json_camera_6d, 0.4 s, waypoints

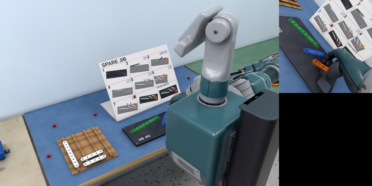R 190 104 1318, 2 85 53, -78 -32 53, 25, tips 15 27 125, 24 66 125, 6 67 125, -10 41 63, -22 40 57. Base. Camera 1615, -2 -85 -53
{"arm": {"position": [0.190, 0.104, 1.318], "rotation": [-0.620, 0.424, -0.661, -0.785, -0.317, 0.533], "gripper": 0.025, "thumb": [0.015, 0.027, 0.125], "index": [0.024, 0.066, 0.125], "middle": [0.006, 0.067, 0.125], "ring": [-0.010, 0.041, 0.063], "little": [-0.022, 0.040, 0.057]}, "base": [0.000, 0.000, 0.000]}

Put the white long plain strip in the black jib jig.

{"arm": {"position": [0.189, 0.082, 1.304], "rotation": [-0.609, 0.429, -0.667, -0.793, -0.312, 0.523], "gripper": 0.016, "thumb": [0.016, 0.034, 0.123], "index": [0.024, 0.064, 0.125], "middle": [0.006, 0.064, 0.124], "ring": [-0.010, 0.041, 0.063], "little": [-0.022, 0.040, 0.058]}, "base": [0.000, -0.001, -0.001]}
